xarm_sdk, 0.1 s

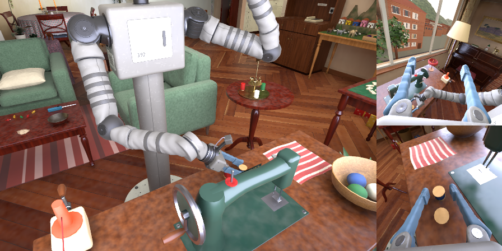R 565 150 778, 24 78 -57, 95 -30 0, 57. L 404 137 1365, 59 -80 -13, -79 -60 10, 124. Camera 1018 -325 1386, -74 40 -55, 48 88 -1
right.set_servo_cartesian([564.9, 149.8, 777.7, -179.9, -55.0, 72.5])
right.set_gripper_position(389)
left.set_servo_cartesian([404.2, 137.1, 1364.8, 140.7, -80.6, -14.0])
left.set_gripper_position(850)

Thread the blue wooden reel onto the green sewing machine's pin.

right.set_servo_cartesian([564.9, 149.9, 777.7, -179.9, -55.0, 72.5])
right.set_gripper_position(142)
left.set_servo_cartesian([404.1, 137.1, 1364.8, 140.6, -80.6, -13.9])
